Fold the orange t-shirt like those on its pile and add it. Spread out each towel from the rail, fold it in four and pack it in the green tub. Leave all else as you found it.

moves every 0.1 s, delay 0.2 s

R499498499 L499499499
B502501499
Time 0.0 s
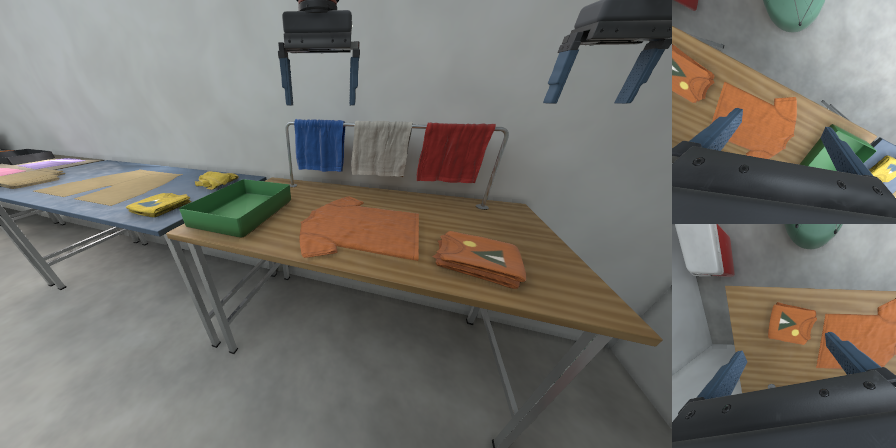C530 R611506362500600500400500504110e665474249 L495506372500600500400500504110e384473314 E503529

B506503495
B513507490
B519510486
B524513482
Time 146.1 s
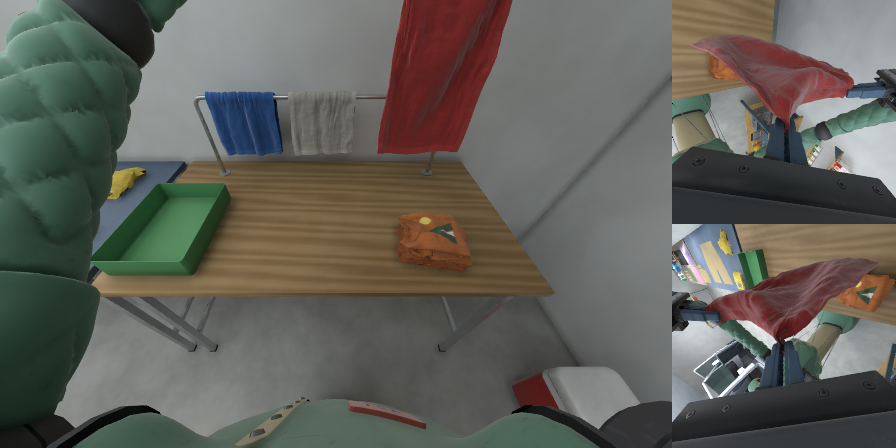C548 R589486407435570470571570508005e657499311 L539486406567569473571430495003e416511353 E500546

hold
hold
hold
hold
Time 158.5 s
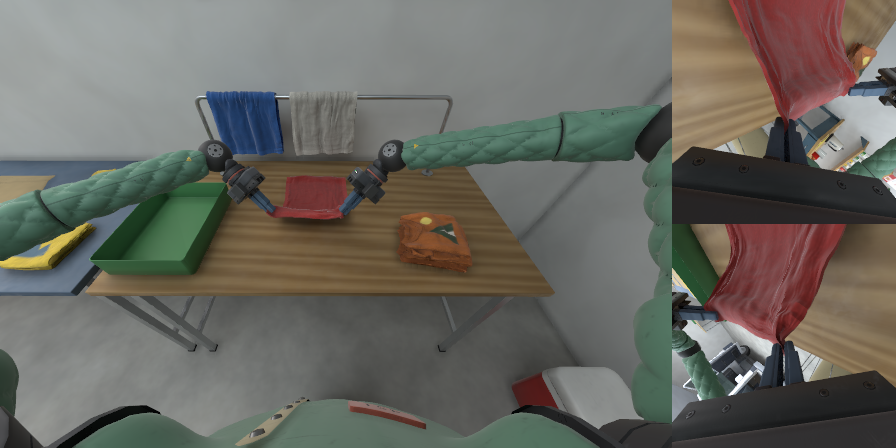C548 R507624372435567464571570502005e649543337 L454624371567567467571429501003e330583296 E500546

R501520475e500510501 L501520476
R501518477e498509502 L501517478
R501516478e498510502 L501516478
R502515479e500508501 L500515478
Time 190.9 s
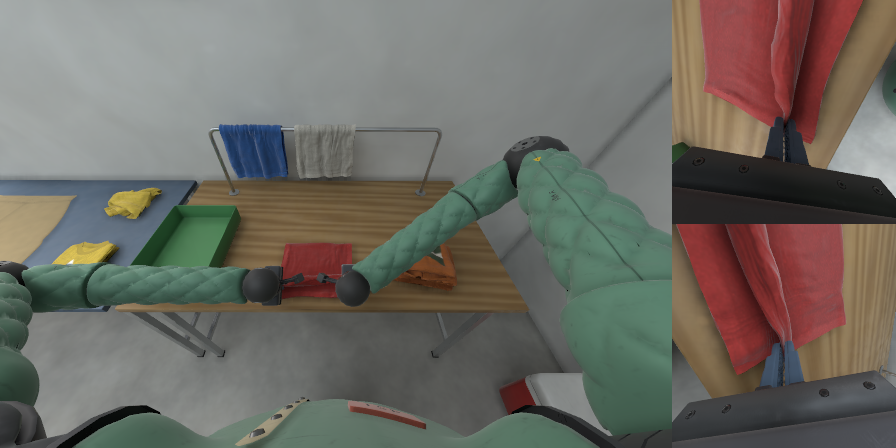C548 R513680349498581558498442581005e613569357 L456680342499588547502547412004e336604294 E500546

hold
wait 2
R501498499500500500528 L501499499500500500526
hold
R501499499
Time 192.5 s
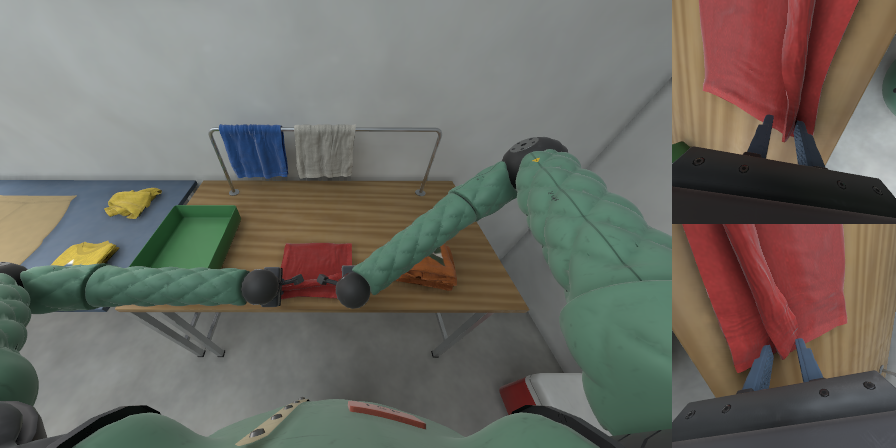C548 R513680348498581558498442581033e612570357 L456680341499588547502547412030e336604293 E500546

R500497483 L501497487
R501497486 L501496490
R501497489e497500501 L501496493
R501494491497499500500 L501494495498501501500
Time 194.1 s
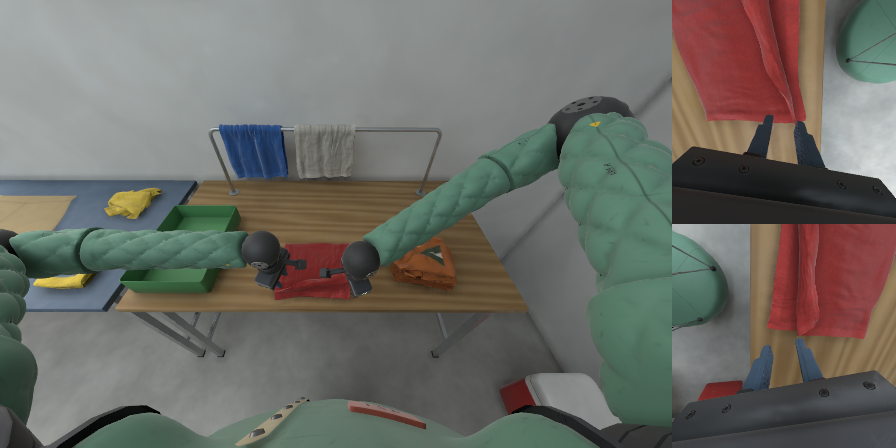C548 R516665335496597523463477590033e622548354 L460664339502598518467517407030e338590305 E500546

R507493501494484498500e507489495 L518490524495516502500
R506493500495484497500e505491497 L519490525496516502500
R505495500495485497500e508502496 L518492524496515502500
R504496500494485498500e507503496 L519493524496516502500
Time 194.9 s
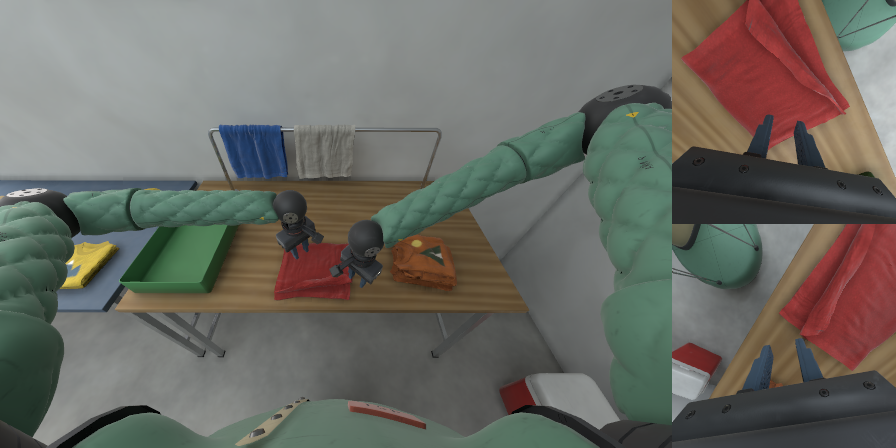C548 R519661337498600504423496564033e629543350 L474657360501600503426503433030e354583325 E500546

R501499500499484499500 L523501518500517500500
R500499500500483500500 L525502518500517500500
R500500500500482500500 L527503518500517500500
R499501501500483500500 L528504518501517500500
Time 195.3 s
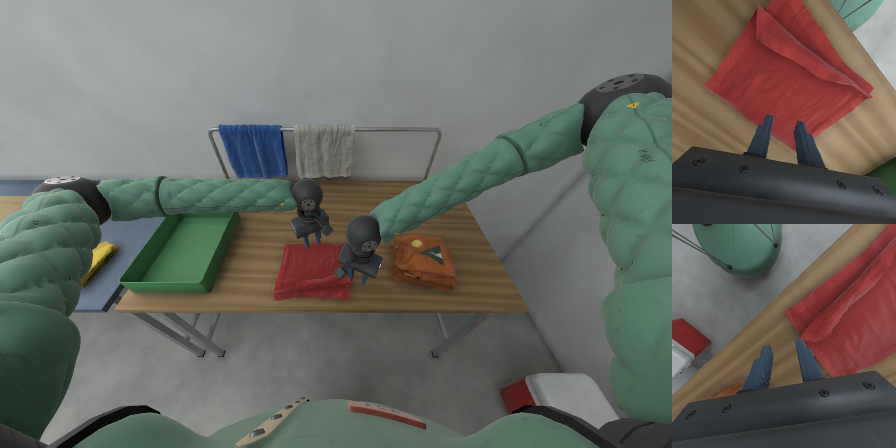C548 R520660337500600500410500543033e626540350 L483657369500600500412500453030e364582334 E500546

R499502501500484500500e503512500 L529506518501517500500
R499503500500484500500e507518499 L529506517500516500500
R499503500500485500500 L528506515500514500500
R498501500501488500500 L523505512501511500500
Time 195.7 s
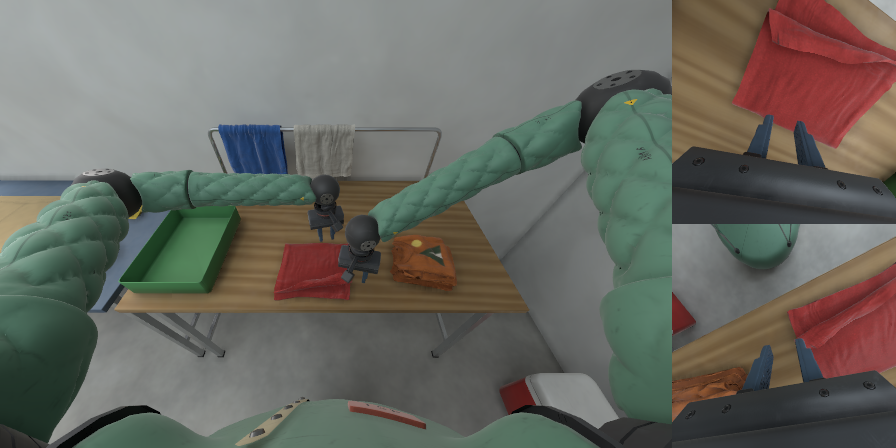C548 R519661338500600500402500518033e626540351 L495659378500600500402500478030e377583342 E500546

R498501500501492500500 L515504507501508500500
R498500499500495500500 L509502504500505499500
L503500501500502499500
R499499499 L500499499
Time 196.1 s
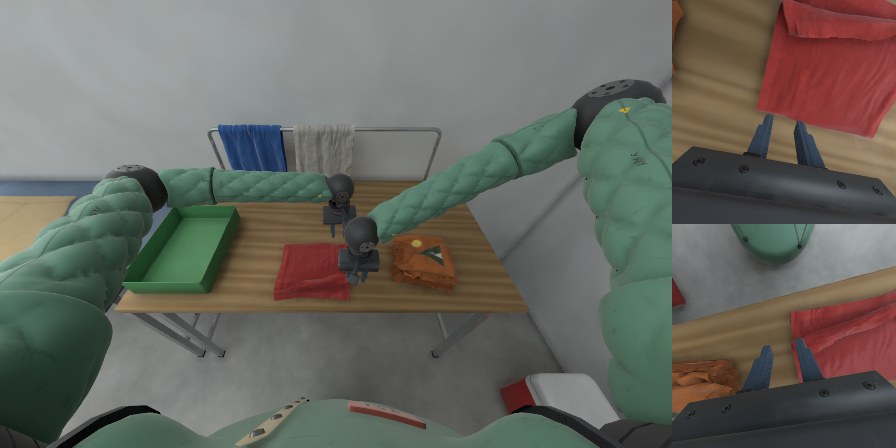C548 R518663338500600500400500499033e625542351 L505662384499600500400499496030e386584347 E500546

hold
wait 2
R499499499
L499498499
R498499498
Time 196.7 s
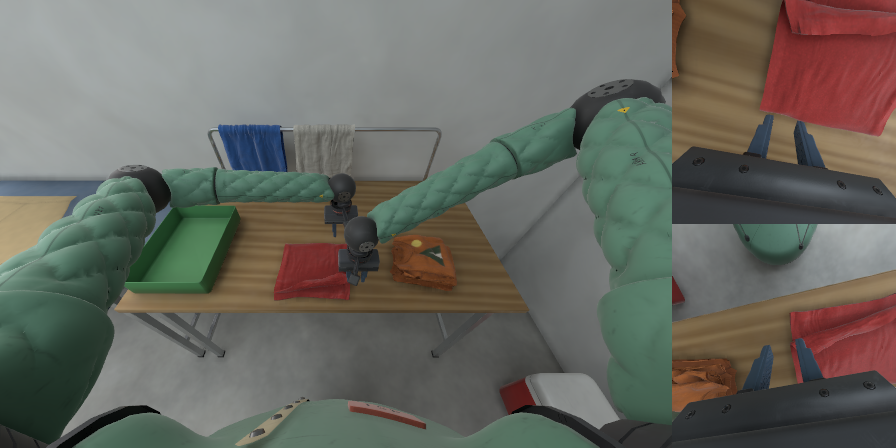C548 R518663338500600500400500498033e625542351 L506663384500600500400500497030e387584348 E500546

hold
hold
hold
R491500509500500500540 L501499506500500500516
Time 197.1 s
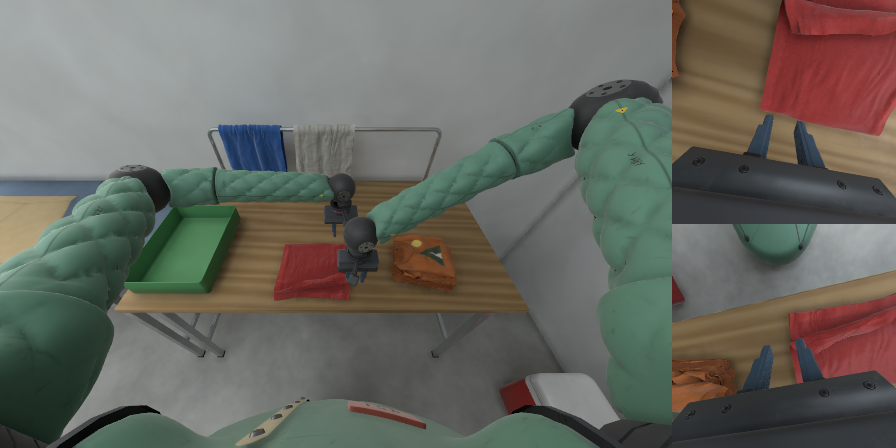C548 R518663338500600500400500498033e624542351 L506663384500600500400500497030e387584348 E500546

R481502520500500500540 L503499514
R473506528500500500540 L504499521
R469508533500500500540e467507515 L505499524
R469509532500500500540e467509514 L504498524
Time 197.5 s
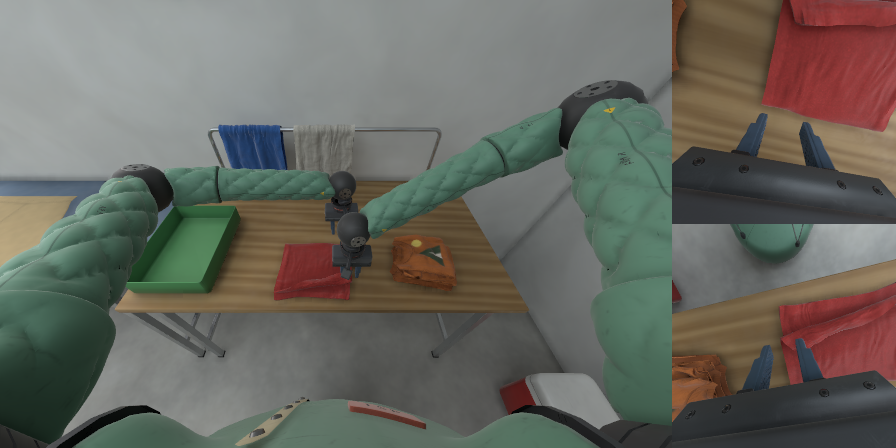C548 R512664344500600500400500497043e621543353 L507663389500600500400500497046e389584349 E500546

R474510527501500500533 L504498520
R480512520 L504499514
R485511515 L503497510
R491514509 L501498505
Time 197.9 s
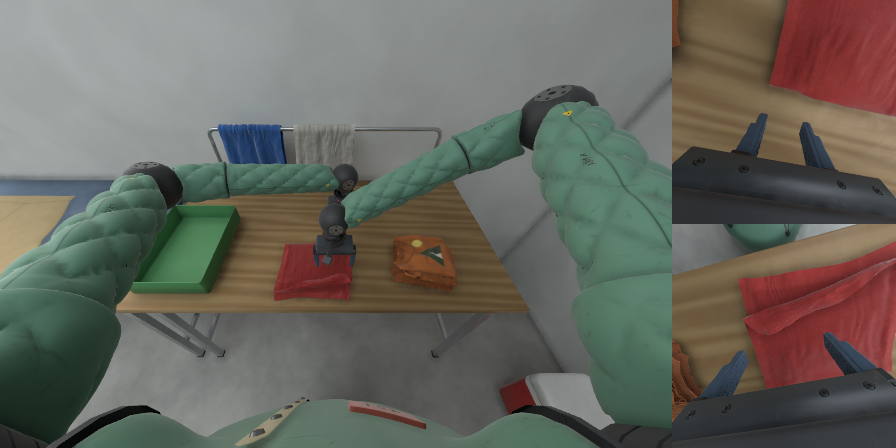C548 R500669357500600499400500498106e608546358 L509663398500600499400500497046e394583350 E500546

R496517504
R498519502
R499521500
R500516499
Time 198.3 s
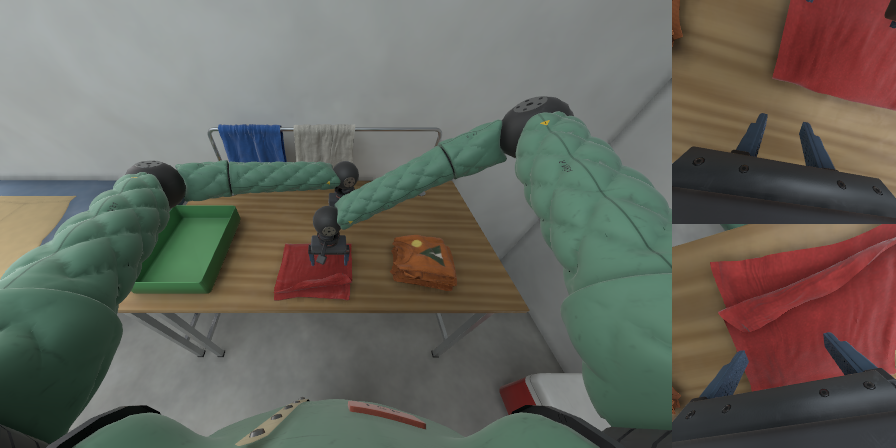C548 R496676361500600500400500498106e603552360 L509663401500600500400500497046e395583351 E500546

R500508498
R500503493
R500501487e497503501
R500500482
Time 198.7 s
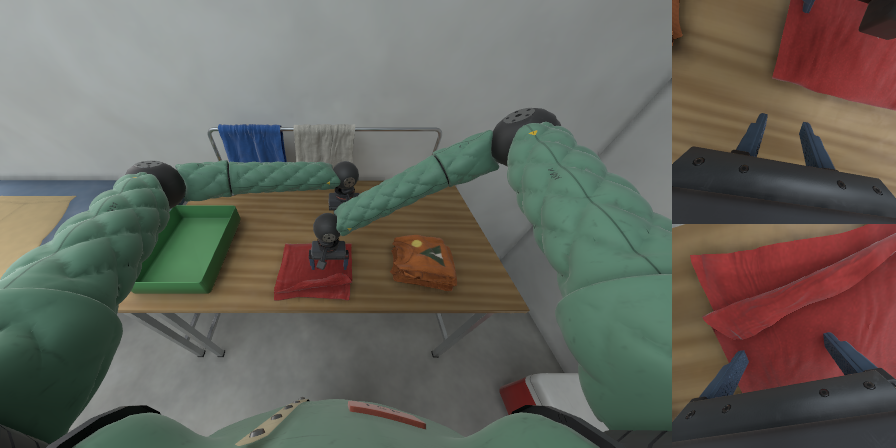C548 R496682361500600500400500498106e601557360 L509663401500600500400500497046e395583351 E500546

R500499480
R500499478
R500499477
R500499477
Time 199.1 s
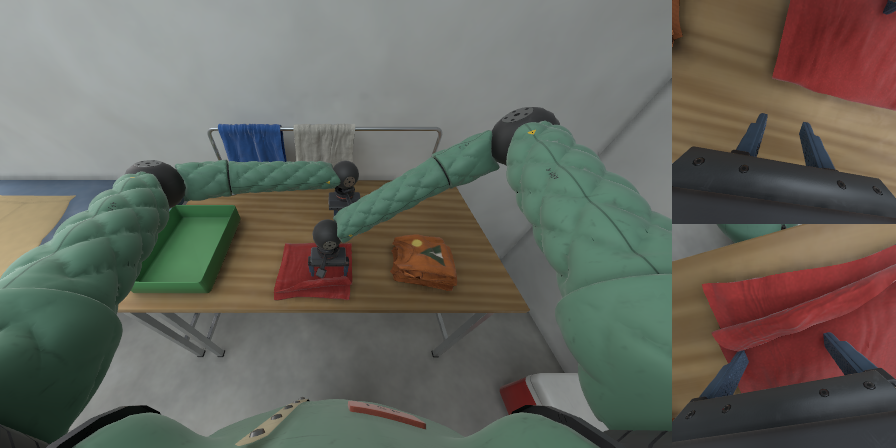C548 R496682353500600500400500498106e601557361 L509662401500600500400500497046e395583351 E500546

R501499479
R500499479
R500499480
R500499480e498502501
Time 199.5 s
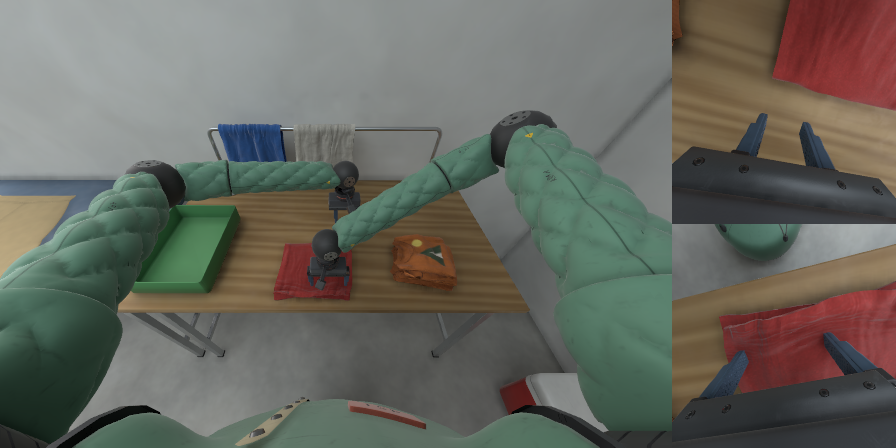C548 R496682344500600500400500498106e600558361 L509662401500600500400500497046e395583351 E500546

R500499480
R499499481
R499499483
R500497487
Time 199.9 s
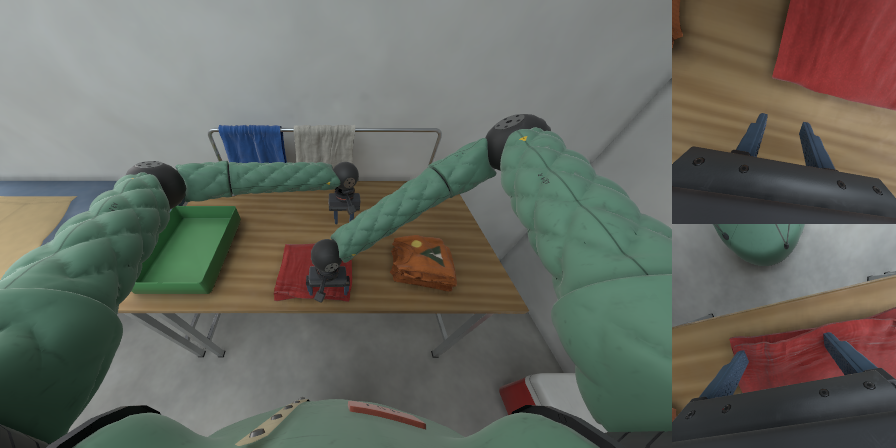C548 R496683336500600500400500497106e599560361 L509663401500600500400500497046e395583351 E500546

R500495489
R500491492
R500488494
R501489495
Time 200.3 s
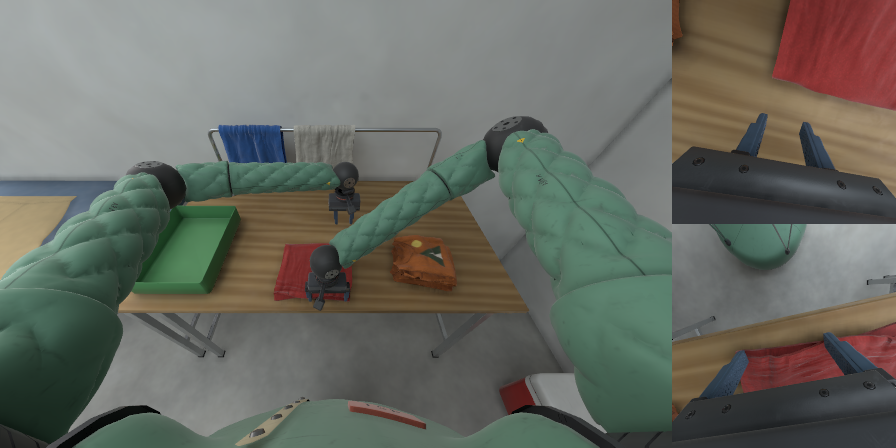C548 R496682331500600500400500498106e598561361 L509663401500600500400500497046e395584351 E500546

R501491497
R500495499
hold
hold
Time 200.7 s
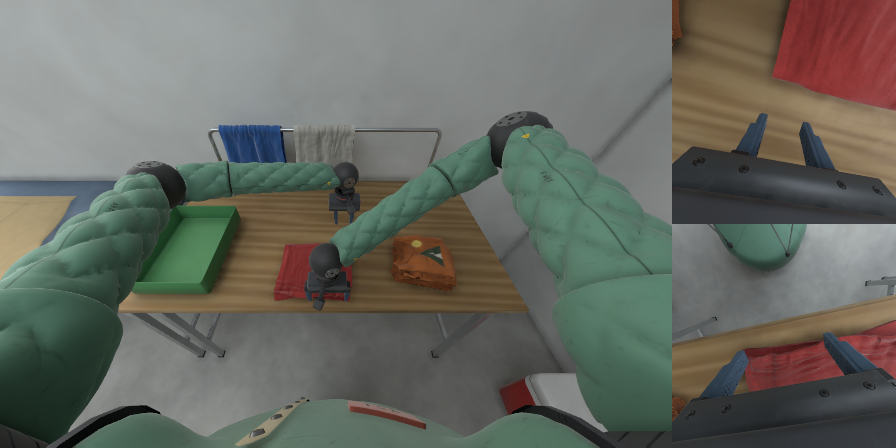C548 R496678329500600500400500498106e599559361 L509663401500600500400500497046e395584351 E500546

R503496500500500500493 L502501495500500500497
R507494501 L503503489
R511492503 L504505484
R514492504500500500493 L505507482
R514493505e516492495 L505509483
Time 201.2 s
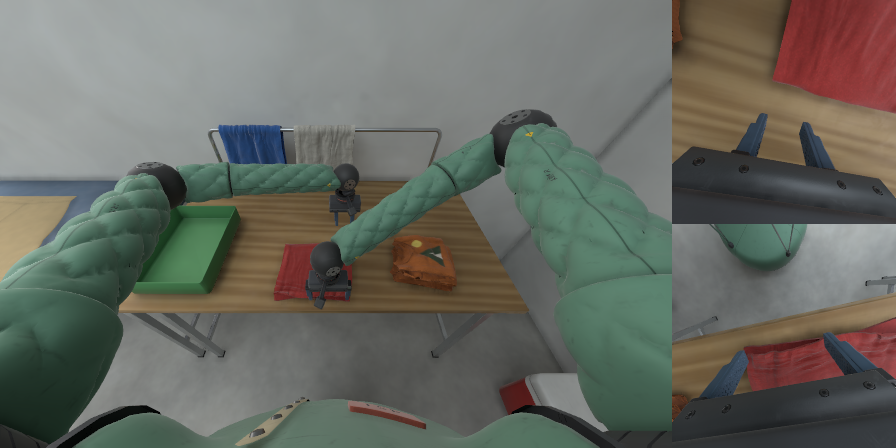C548 R498677330500600500400500498099e601557361 L510664399500600500400500497043e396584351 E500546

R515495507500500500493e514491495 L504510483
R514498508 L503511484
R514500509500500500493 L503512485
R513502508 L503514486
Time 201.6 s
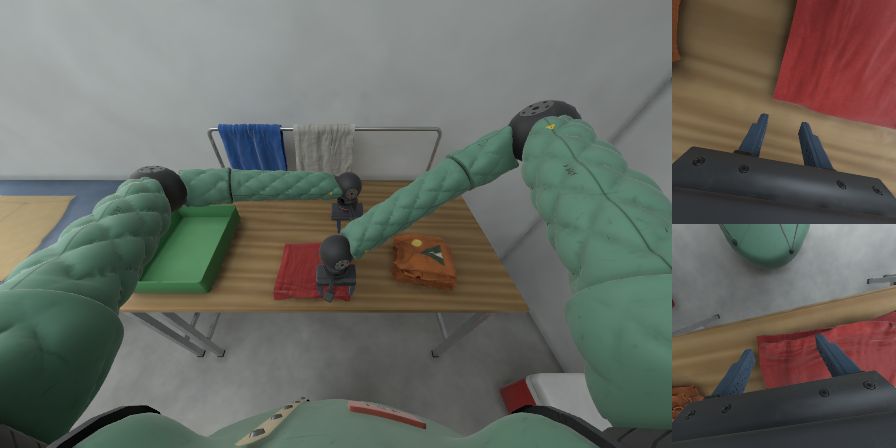C548 R504674333499600500400499497085e607552359 L512668392500600500400500497043e395587350 E500546

R511502509500500500493 L502511488
R508502507 L501507492
R506502504500500500493 L501505495
L501502497
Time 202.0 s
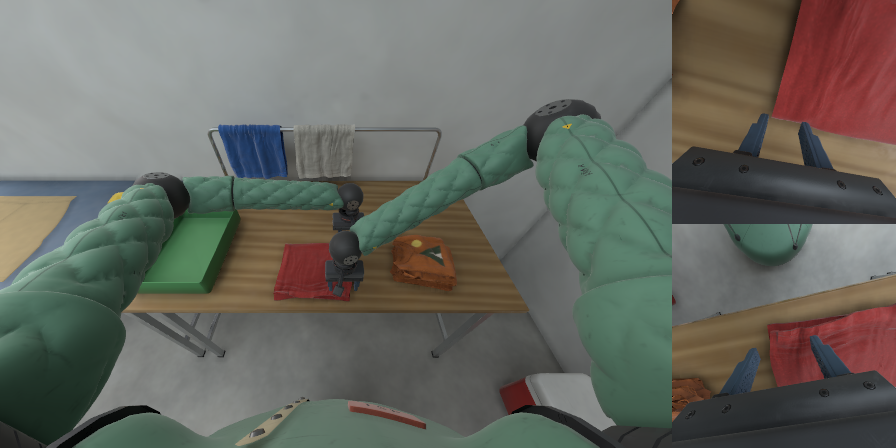C548 R509675337499600500400499497071e613552357 L513674386500600500400500497043e395590349 E500546

R500499499500500500493 L500500498
hold
R500499499501500499493
hold
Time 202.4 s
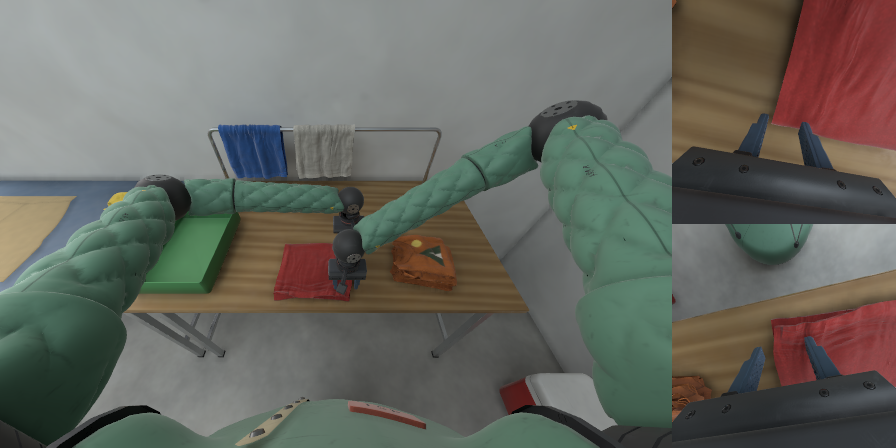C548 R511676339499600499400499497057e615552356 L513676385500600500400500497043e396591349 E500546

R499499499500500500496
hold
R500502499 L500501499500500501500
R500505499500500501500 L500505499
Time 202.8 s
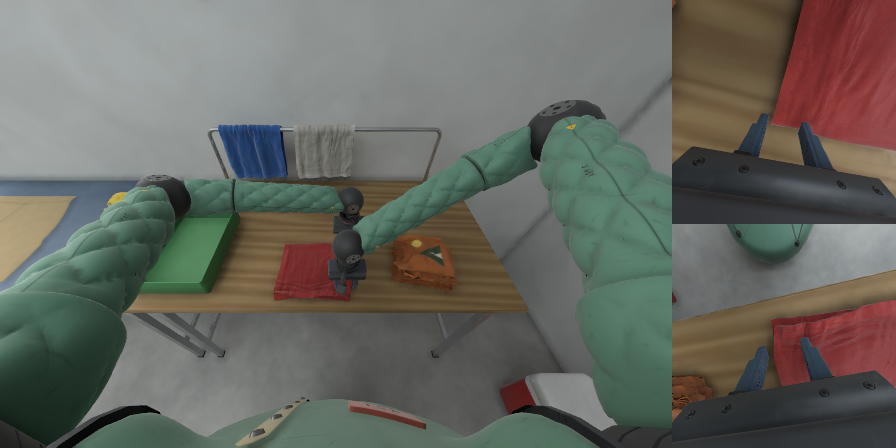C548 R511676339500600500400500497046e614552356 L513676385500600500400500497043e396592349 E500546

R499508499 L500508499500500501500
R499509499500500502500 L499509499501500502500
R499509499 L499509499
R499508499 L500508499500500501500
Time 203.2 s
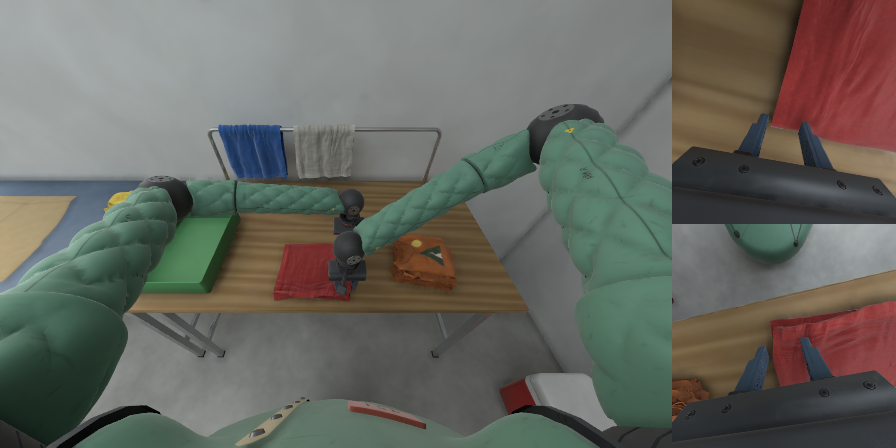C548 R511678339499600500400499497046e615554356 L513678385499600500400499497043e397593349 E500546

R499506499500500501500 L500505499500500501500
R499504498e507514497 L499503499
Re507513497
hold
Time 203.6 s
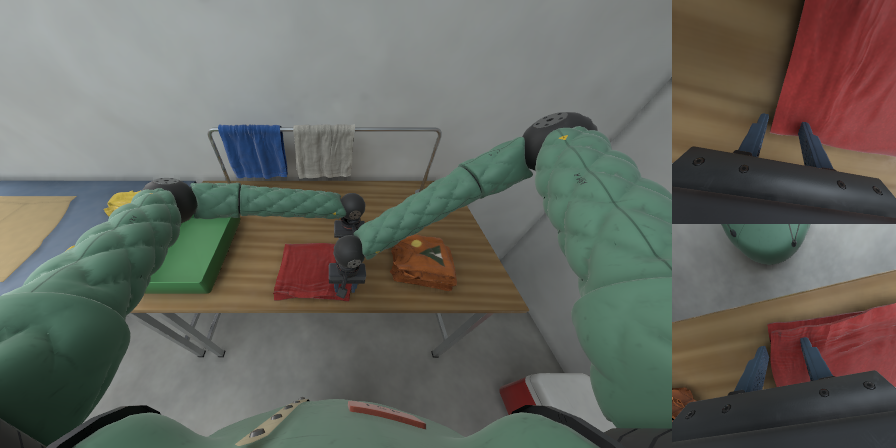C548 R510682339497600500400497497046e615557356 L513682385497600500400497497043e398594349 E500546

hold
R499499499
hold
R499500499 L500500499
R499502499 L500502499
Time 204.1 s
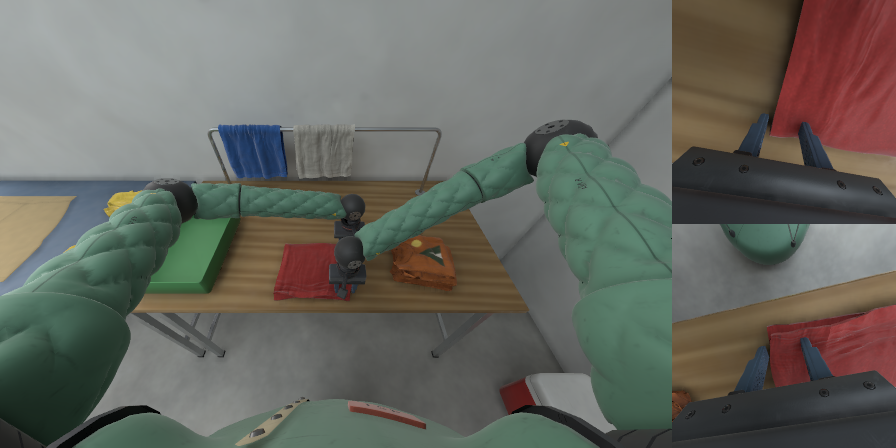C548 R510683339496600499400496497046e617560355 L513683385496600500400496497043e398594350 E500546

R500503499 L499503499
R500503499 L499503499
R499502499 L500503499
R499503499
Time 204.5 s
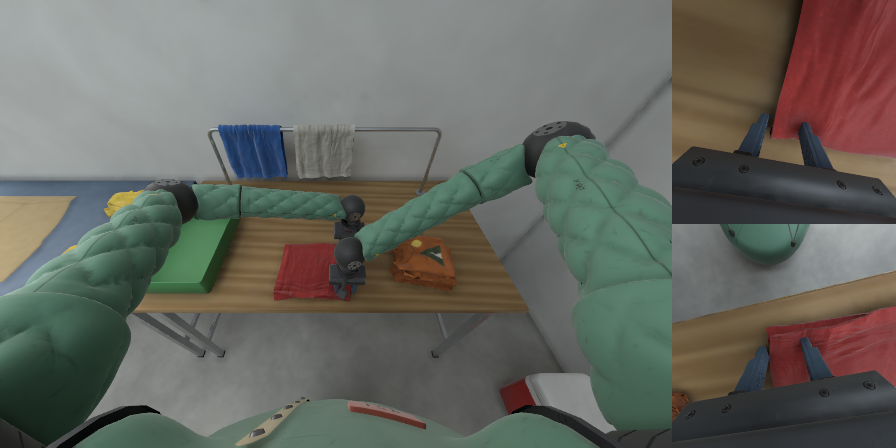C548 R510684339496600499400496497046e617561355 L513684385496600500400496497043e399595349 E500546

L499502499
R500502499
hold
hold
R500502499500500500497 L499502499500500500497
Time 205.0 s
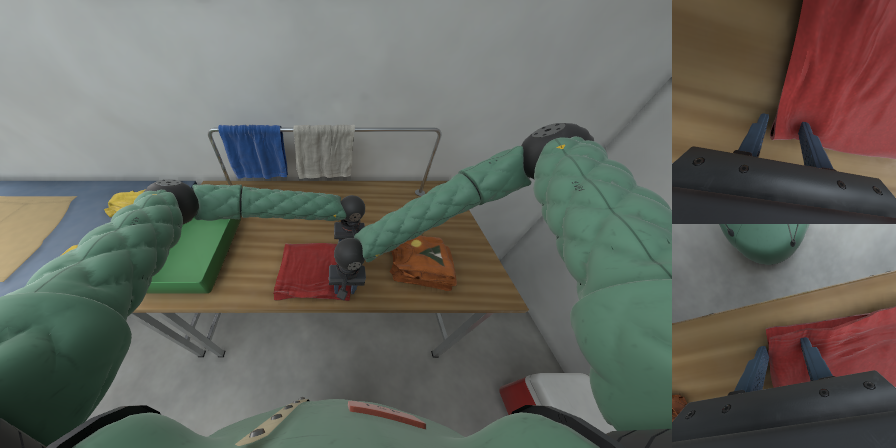C548 R510685339496600500400496497046e617562356 L513684386496600500400496497043e399595350 E500546

R499502499
R498502499 L498502499
R498502499500500499497 L497502499500501499496
R498502499
R498502499500500499497 L498502499500500499497
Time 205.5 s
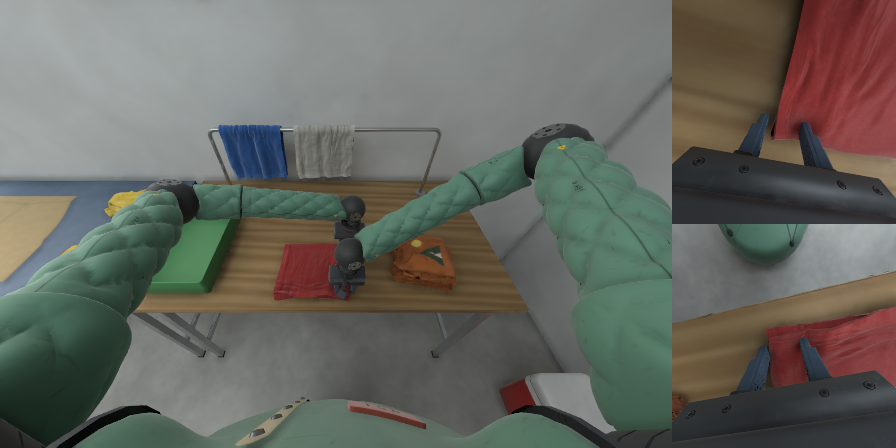C548 R510685339495600500400495497043e617562356 L513684386495600500400495497043e399595350 E500546

R497502499 L497502499
R498502499500500499497 L497502499500500499497
R498502499 L497503499
R498502499500500500497 L497503499500500500497
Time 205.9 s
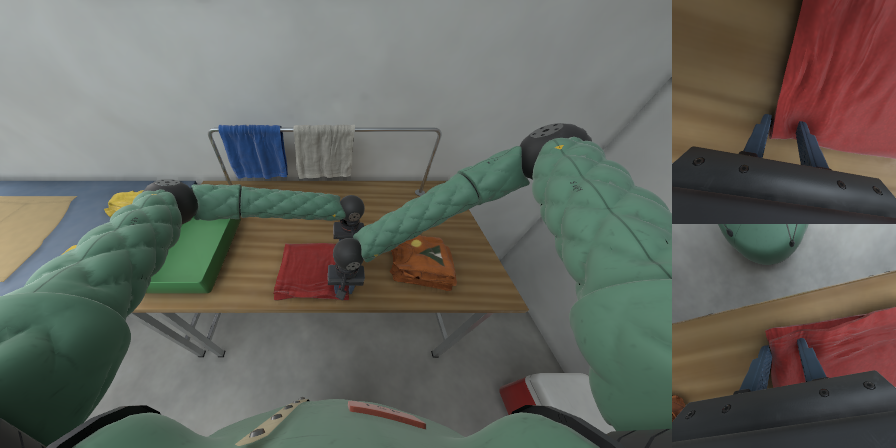C548 R509685339496600500400496497037e616562356 L512684386496600500400496497036e398595350 E500546

R497503499
R498502499500500499497 L497502499500500500497
R498502499
R498502499500500499497 L497503499500500499497
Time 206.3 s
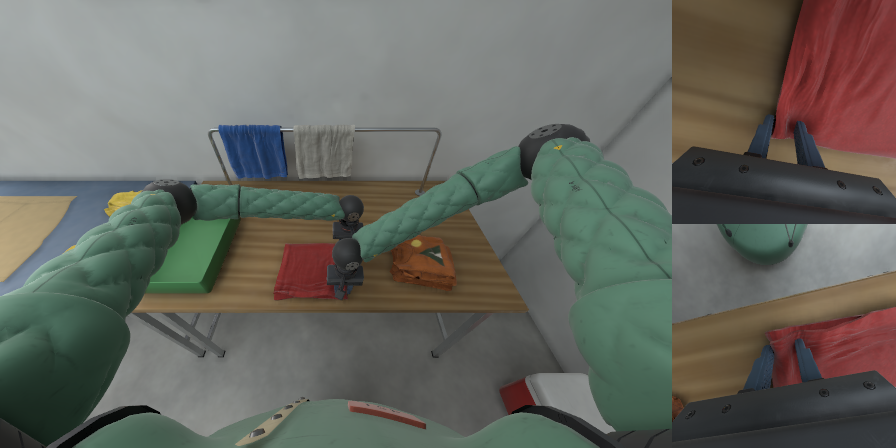C548 R508685339495600500400495497031e615563356 L511684386496600500400496497030e398595350 E500546

hold
R499503499500500500497 L498503499500500500497
hold
R500502499500500499497 L499503499500500499497
